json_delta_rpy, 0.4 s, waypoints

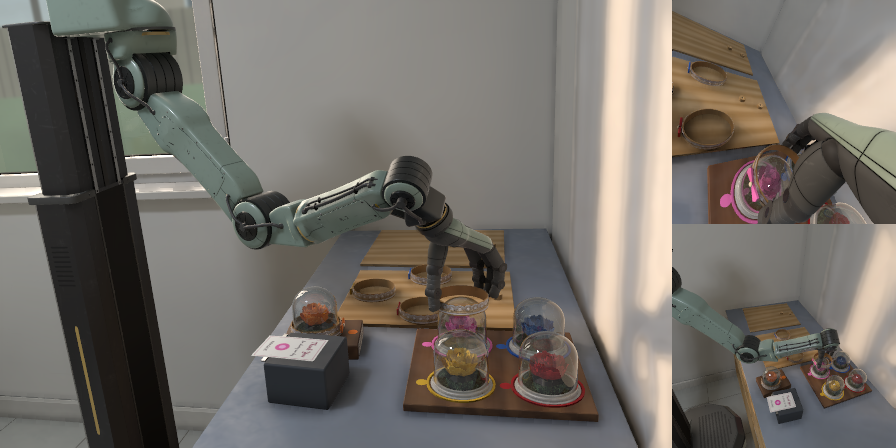R 726 -161 120, 0 0 -100, 72 69 0, 95, tips 20 -1 149, 27 113 150, 5 114 150, -16 108 145. Base. Camera 750 -1186 550, -22 94 -27, 97 21 -8

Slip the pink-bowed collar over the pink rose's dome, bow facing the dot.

{"arm": {"position": {"x": 1.0, "y": 1.0, "z": -20.9}, "rotation": {"roll": -0.1, "pitch": -0.1, "yaw": 1.0}, "grip": 0.81, "thumb": {"thumb_x": 0.3, "thumb_y": 0.6, "thumb_z": 0.6}, "index": {"index_x": 0.0, "index_y": -0.5, "index_z": 0.1}, "middle": {"middle_x": 0.0, "middle_y": -1.0, "middle_z": 0.0}, "ring": {"ring_x": -0.1, "ring_y": 0.6, "ring_z": 0.0}}, "base": {"forward": -0.1, "left": 0.0, "turn_left": 0.0}}
